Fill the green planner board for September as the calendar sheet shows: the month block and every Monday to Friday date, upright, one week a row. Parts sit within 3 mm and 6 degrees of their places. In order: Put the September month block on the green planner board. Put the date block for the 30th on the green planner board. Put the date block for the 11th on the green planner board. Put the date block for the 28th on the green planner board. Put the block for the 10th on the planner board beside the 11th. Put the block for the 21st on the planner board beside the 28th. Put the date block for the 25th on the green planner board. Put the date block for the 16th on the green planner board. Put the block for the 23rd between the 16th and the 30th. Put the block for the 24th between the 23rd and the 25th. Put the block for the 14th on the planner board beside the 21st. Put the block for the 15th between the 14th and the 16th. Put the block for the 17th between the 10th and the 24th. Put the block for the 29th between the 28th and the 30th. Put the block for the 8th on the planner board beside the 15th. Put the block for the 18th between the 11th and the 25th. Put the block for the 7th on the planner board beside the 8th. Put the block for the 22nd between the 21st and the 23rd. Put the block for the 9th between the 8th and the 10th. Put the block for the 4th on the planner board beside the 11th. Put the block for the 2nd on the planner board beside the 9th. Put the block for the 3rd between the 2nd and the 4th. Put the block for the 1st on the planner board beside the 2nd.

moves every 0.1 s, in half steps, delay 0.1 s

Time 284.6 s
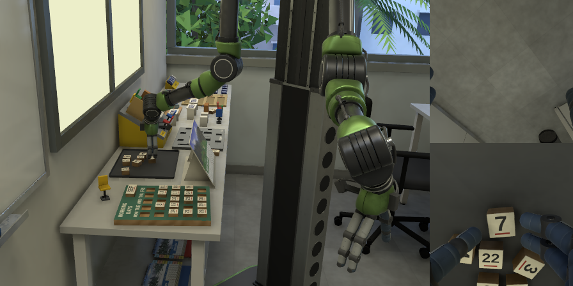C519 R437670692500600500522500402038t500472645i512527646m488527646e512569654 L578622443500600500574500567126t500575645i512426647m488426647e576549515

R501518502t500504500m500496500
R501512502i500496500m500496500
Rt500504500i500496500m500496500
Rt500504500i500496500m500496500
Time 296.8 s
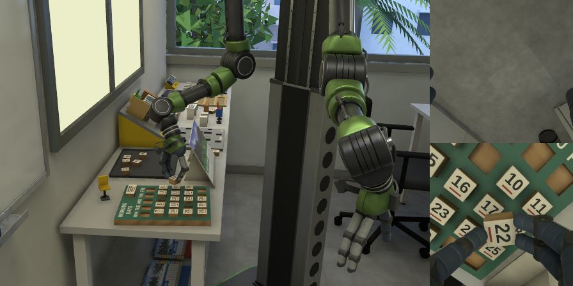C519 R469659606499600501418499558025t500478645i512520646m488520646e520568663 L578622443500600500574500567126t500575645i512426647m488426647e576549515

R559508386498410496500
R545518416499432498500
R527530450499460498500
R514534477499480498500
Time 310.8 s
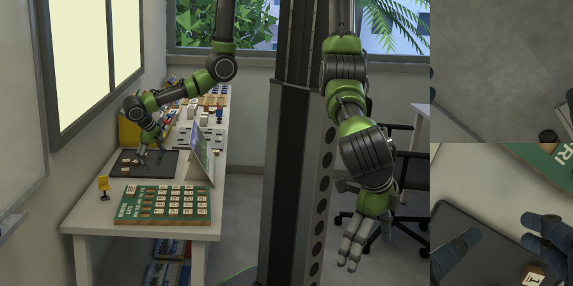C519 R443661646499600498426499432038t500472645i512527647m488527647e506569654 L578622443500600500574500567126t500575645i512426647m488426647e576549515

R457502650503440501500
R458502652503440501500
R458502652503442501500
R459504650503442501500
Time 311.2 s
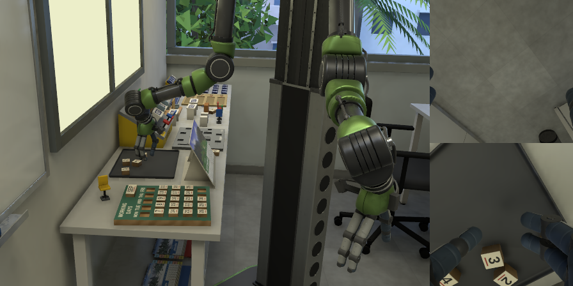C519 R435662672500600498454499411038t500472645i512527647m488527647e505569655 L578622443500600500574500567126t500575645i512426647m488426647e576549515

R459504641503446501500
R462506627503450501500
R471508597503462503500
R480512565503474503500
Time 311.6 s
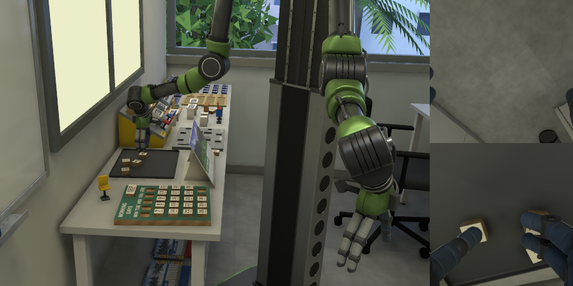C519 R429663695501600499484499401038t500472645i512527647m488527647e500569658 L578622443500600500574500567126t500575645i512426647m488426647e576549515

R489510535
R495506515
hold
hold
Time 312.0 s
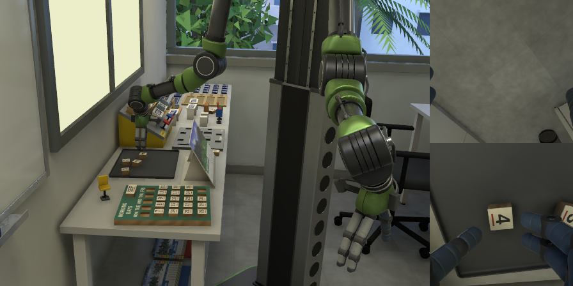C519 R426664704500600500495500400038t500472645i512527647m488527647e497568660 L578622443500600500574500567126t500575645i512426647m488426647e576549515

hold
hold
R501510502
R501522502
R501532502
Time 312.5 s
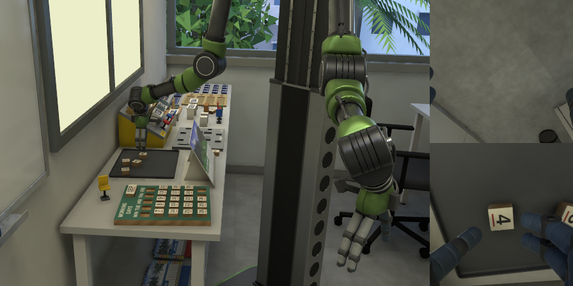C519 R426665704500600500495500400038t500472645i512527647m488527647e496568660 L578622443500600500574500567126t500575645i512426647m488426647e576549515

R499536503500498500500
R501534502
R500526500t500504500i500495500m500496500
R501516502t500505500i500494500m500495500
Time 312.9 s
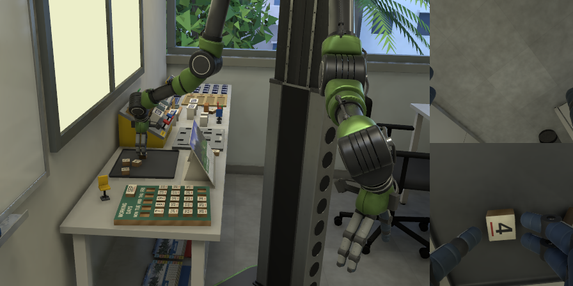C519 R426671704500600500496500400038t500472645i512527647m488527647e493568661 L578622443500600500574500567126t500575645i512426647m488426647e576549515

R501510502t500505500i500494500m500495500
Rt500505500i500494500m500495500
Rt500505500i500494500m500495500
Rt500502499i500498499m500499499
Rt500505498i500495498m500496499
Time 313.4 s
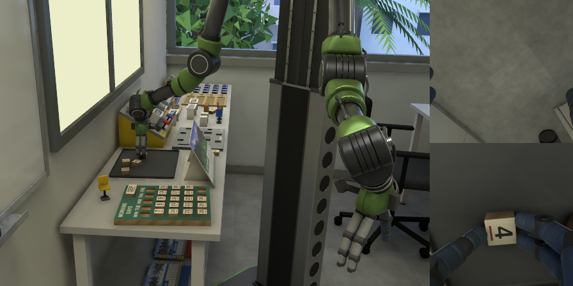C519 R426673704500600500496500400027t500477646i512521648m488521647e491567662 L578622443500600500574500567126t500575645i512426647m488426647e576549515

R501490502t500510497i500492497m500493498
R500474500t500511496i500491497m500492497
R502448499500502500500i500491497m500492497
R504432494500504500500
R508434477500512500500
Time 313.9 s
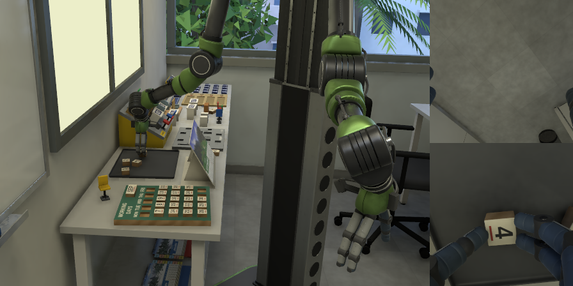C519 R426669704500600500496500400025t500479645i512521647m488521646e494568661 L578622443500600500574500567126t500575645i512426647m488426647e576549515

R513452453500524500500m500492498
R520472418498540501500
R524486388498556501500
R532496365497566499500
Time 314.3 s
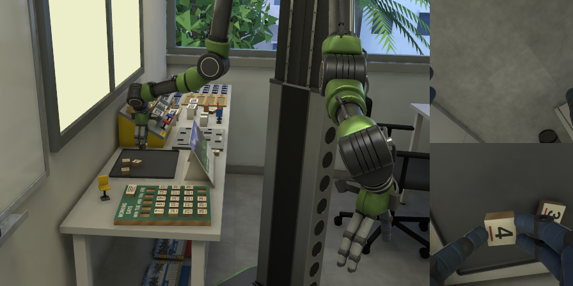C519 R427660696499600500483500401025t500479645i512521647m488521646e500569657 L578622443500600500574500567126t500575645i512426647m488426647e576549515

R534498353499572498500
R537498350499574498500
R539498349497576499500
R539498349495576504500
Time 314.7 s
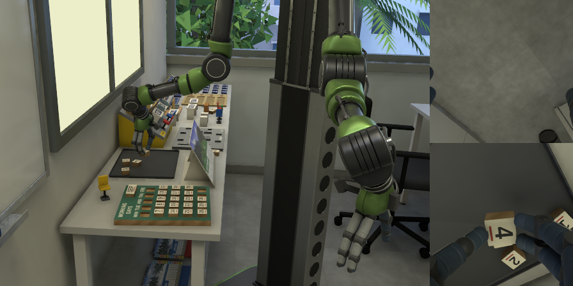C519 R433659672499600501445500416025t500479645i512521647m488521646e503569655 L578622443500600500574500567126t500575645i512426647m488426647e576549515

R539498349493576509500
R539498349491576510500
R539498349490576506500
R536500353491574499500
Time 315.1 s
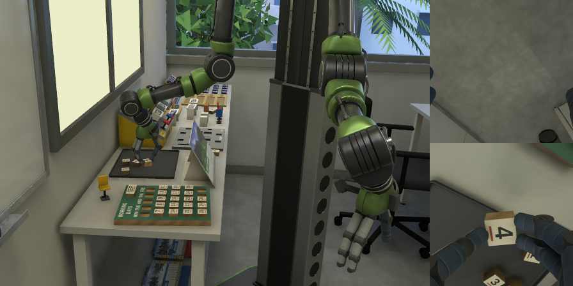C519 R439659646494600500415495448025t500479645i512521647m488521646e505569654 L578622443500600500574500567126t500575645i512426647m488426647e576549515

R533502362493568494500
R525510390495556489500
R518520419499540487500
R508532453500524489500
